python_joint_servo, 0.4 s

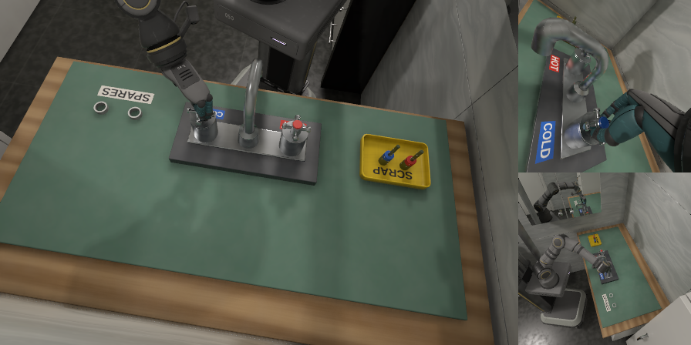R joints 131 -44 117 96 81 75 -107, 513 122 117, 0 0 -100, 36 93 0, 9, tips 13 23 105, 13 52 105, 5 38 53. Torso joints 482. Base. Camera 752 372 616, -35 -16 -92, -53 85 5
arm.servo_j([2.294, -0.767, 2.039, 1.673, 1.410, 1.307, -1.875])
arm.gripper.move(0.009)
arm.move_thumb(0.013, 0.023, 0.105)
arm.move_index(0.013, 0.052, 0.105)
arm.move_middle(0.005, 0.038, 0.053)
torso.move(0.482)
base.move(0.000, 0.000, 0.000)

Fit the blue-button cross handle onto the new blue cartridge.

arm.servo_j([2.296, -0.770, 2.044, 1.672, 1.411, 1.308, -1.882])
arm.gripper.move(0.013)
arm.move_thumb(0.013, 0.020, 0.105)
arm.move_index(0.013, 0.055, 0.106)
